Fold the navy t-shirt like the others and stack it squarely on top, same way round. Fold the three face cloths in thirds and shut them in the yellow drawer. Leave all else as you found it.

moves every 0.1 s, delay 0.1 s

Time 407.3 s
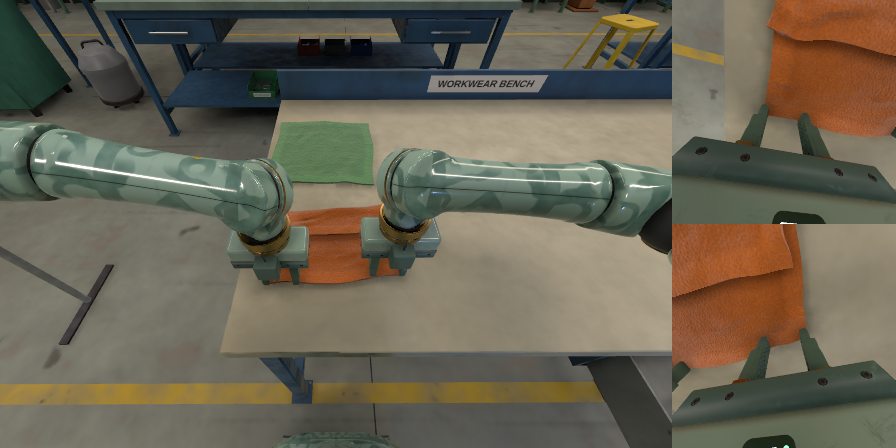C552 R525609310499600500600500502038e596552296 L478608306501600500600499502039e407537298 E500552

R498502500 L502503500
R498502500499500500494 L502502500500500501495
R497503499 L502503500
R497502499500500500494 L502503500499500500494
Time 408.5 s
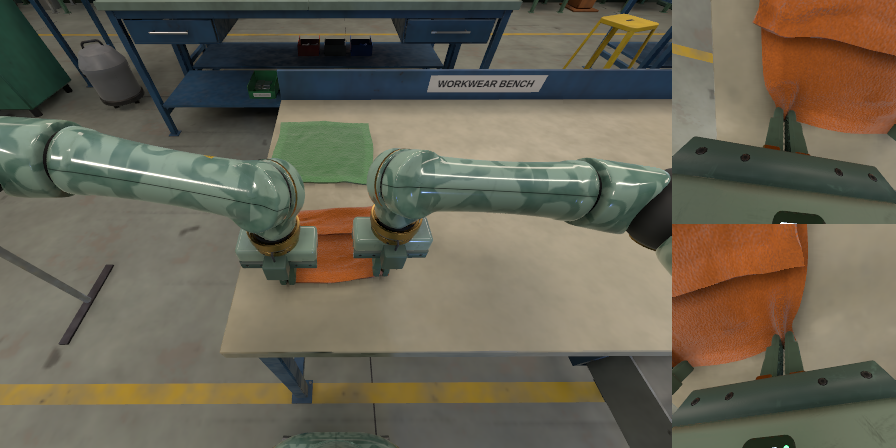C552 R522609310499600500600501502005e593552297 L481608306500600501600500502005e411537300 E500552

R497503500 L502503499
L502503500
R498502499500500500490 L502503500500500500490
hold
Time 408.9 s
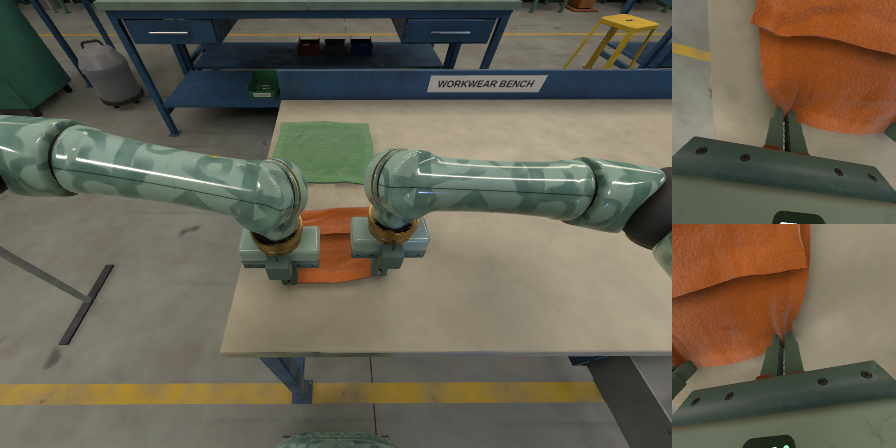C552 R521609310499600500600501502004e593552298 L482608306500600501600500502004e412537300 E500552

hold
R500503499
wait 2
R500495501 L500495502
R500488503499500499500 L500487504
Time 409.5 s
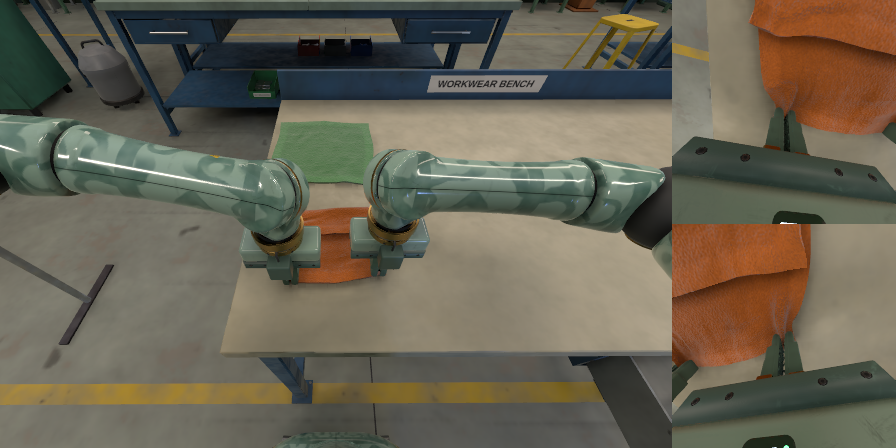C552 R521608310499600500600501502004e593552298 L482607306500600501600500502004e412536300 E500552

R500483505 L500483505499501499500
R500482505499501499500 L500482506
R499483511497501500500 L500482511497500500500
R499483517495500500500 L500483518495500500500
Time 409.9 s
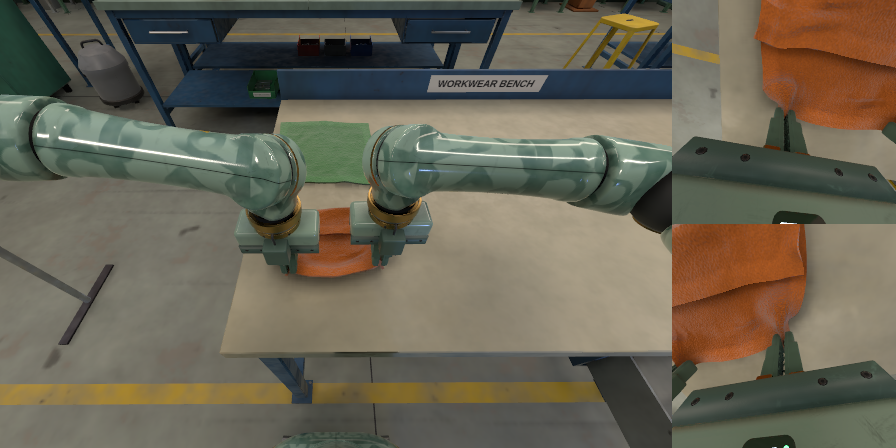C552 R521601314500600498600500501004e591546299 L482599309501600498600499501004e411531300 E500552

R500484520495500500500 L499484522494500500500
R499485521495500500500 L499485522494500500500
R499490523494500500500 L500491524494500501500
R500497527493500500500 L500498527493500501500
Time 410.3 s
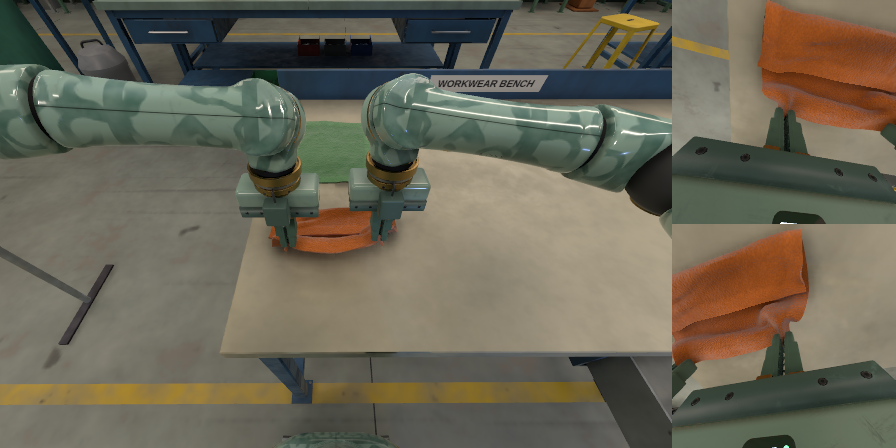C552 R520595323500599489600500501004e587542301 L482593319500599489600500501004e415529301 E500552

R500501528492500500500 L499502529492500500500
R499502527493500500500e478505506 L499502528493500500500
R499505523494500499500 L499505524494500500500
R499509520495500499500 L499508520495500500500
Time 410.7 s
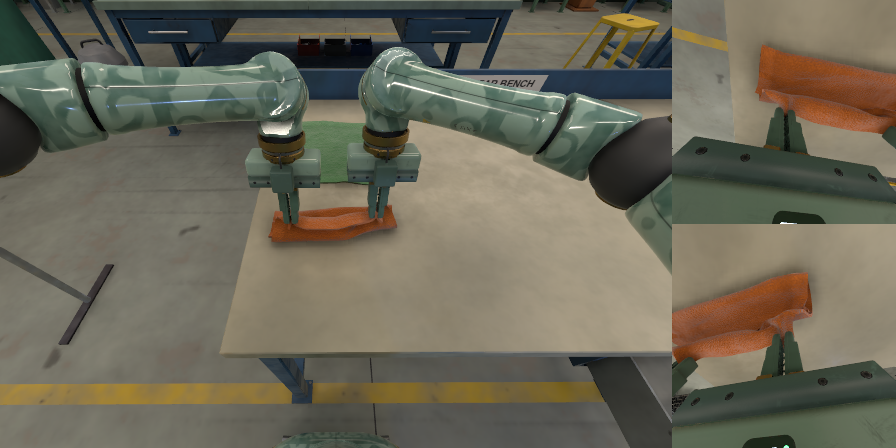C552 R520597334501597477600500501004e578543304 L482595331501597477600500501004e422532303 E500552

R499510520495500500500 L499510519495500500500
R499510519495500500500 L500510519495500500500
R500509514497500500500 L501509515496500500500
R500508509498500500500 L500508510498500500500
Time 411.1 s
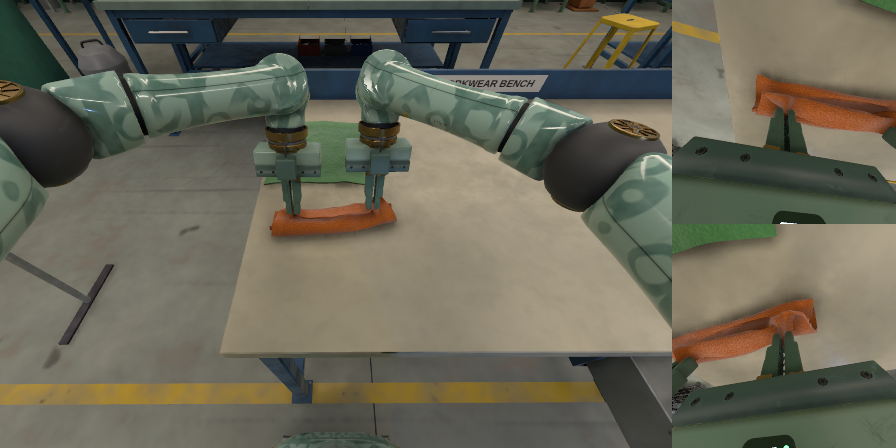C552 R520600341500595470600500501004e570545305 L482599338501595469600500502004e429535305 E500552

R500508507498500500500 L500508507499500500500
R500508507 L500507507499500500500
R500505504 L500504504
R500501500500500500500 L500501501
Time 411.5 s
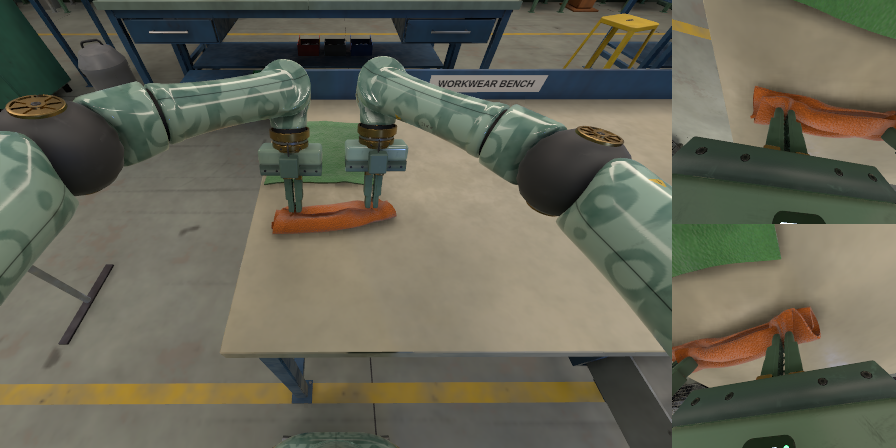C552 R520604345500595467600500501004e563547305 L482602342501594467600500502004e435539305 E500552

R500500499
hold
hold
R500495493498500500500 L500495495498500500500
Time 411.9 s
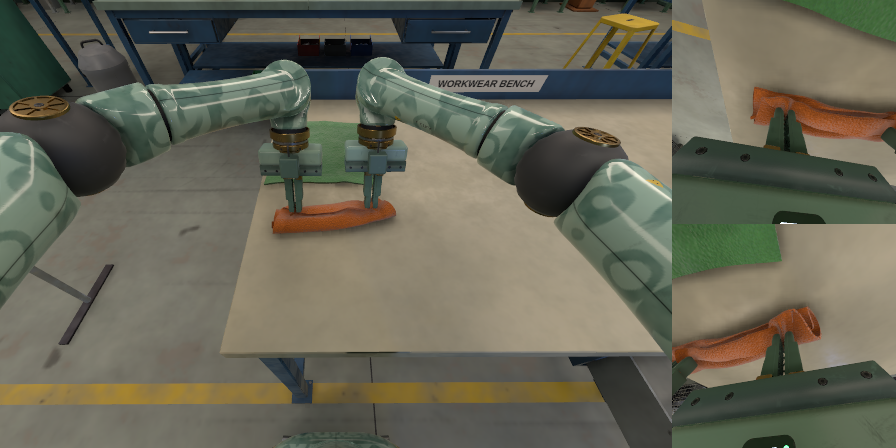C552 R520604345500594467600500501004e563547305 L482602342501595467600500502004e435539305 E500552

R500490487497500499500 L499490491497500500500
R501488486497500499500 L499488490496501500500
R501488486496500500500 L500489490496501500500
R501495487496500500500 L501495491497500500500
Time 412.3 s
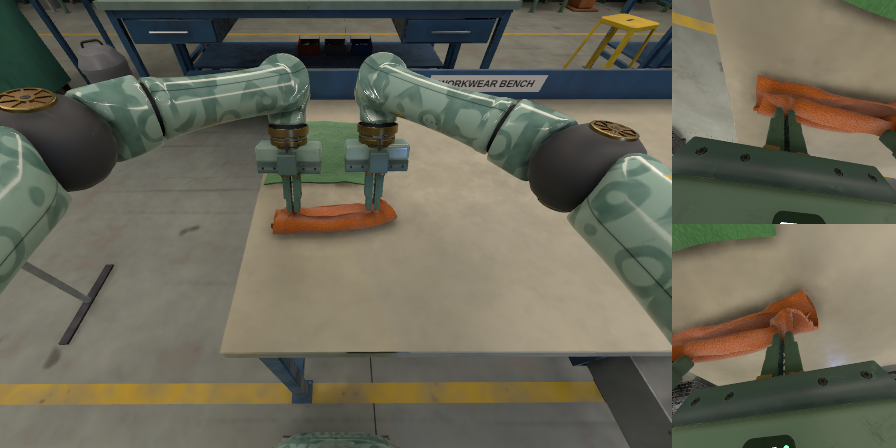C552 R520600340501593463600500501004e567544305 L482598338501593463600500501004e434537305 E500552

R501501487497499500500 L500501491497500500500
R500504488497500500500 L500504491497500500500
R500504490 L500504492498500500500
R500502493499500500500
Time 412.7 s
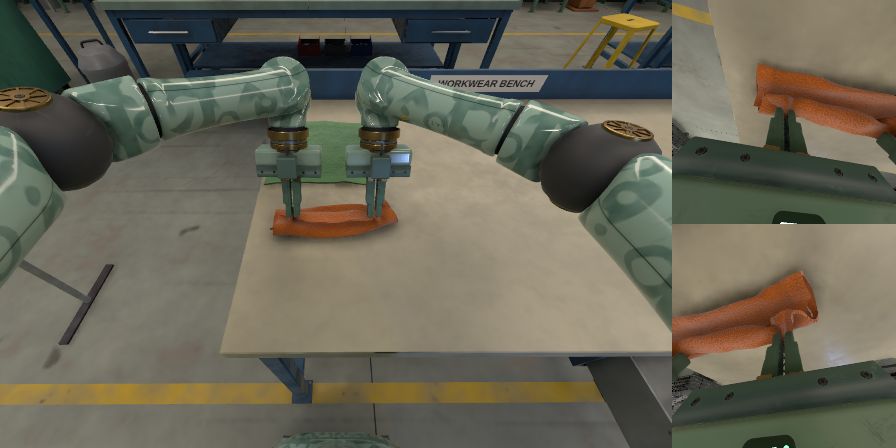C552 R520601335501591460600500501004e569545305 L482599335500591460600500501004e433537305 E500552

hold
hold
hold
hold
R500496490502500500500 L501496489502500500500
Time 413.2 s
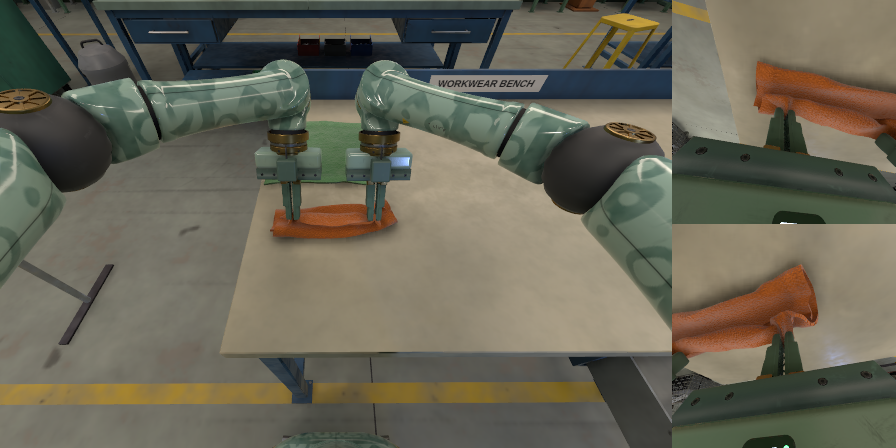C552 R520601334501591459600500501004e570545305 L481599335500591459600500501004e432537305 E500552

R500492481504500500500 L501492479504500500500
R501490477504500500500 L501489474504500499500
R501491476504500501500 L501491474504500499500
R501498475507500501500 L501498474507500500500
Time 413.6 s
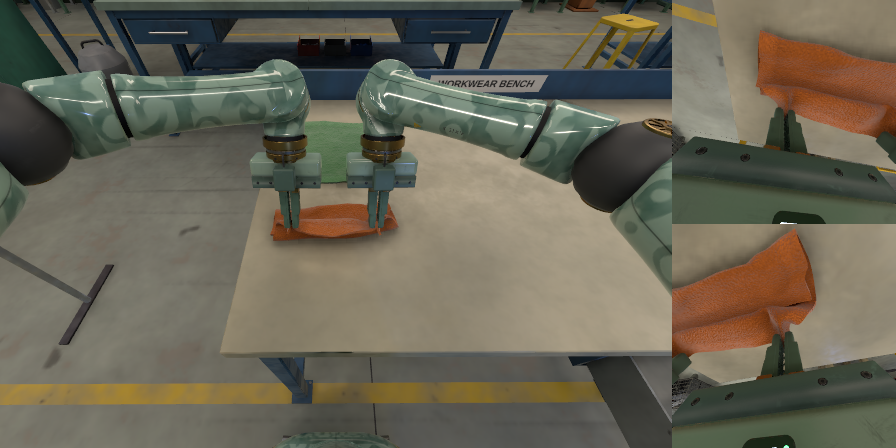C552 R521598326501594466600500502004e580543303 L482596325501594465600500501004e423533304 E500552

R501505473510500500500e522508493 L501505473510500500500
R500508472511500500500 L500508472511500499500
R500509472510500500500 L500508473511501499500
R500510475509500500500 L501509476509501500500e489505496
